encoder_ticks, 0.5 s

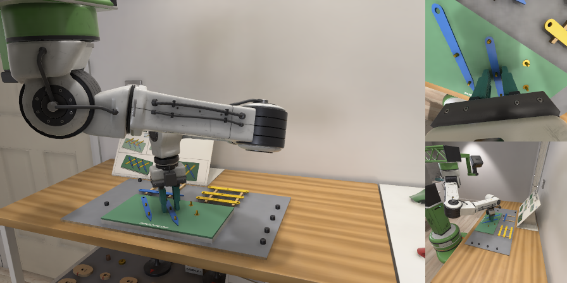R joints 55 79 -104 119 -107 84 23, 670 33 40, 0 0 -100, 70 -72 0, 27. Torso joints 414. Base. Camera -76 -484 461, 87 43 -25, 44 -90 -4
2676,2945,861,3407,831,2999,2305,27,414,0,0,2048

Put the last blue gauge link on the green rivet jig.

2589,2984,912,3352,894,3010,2171,27,414,0,0,2048
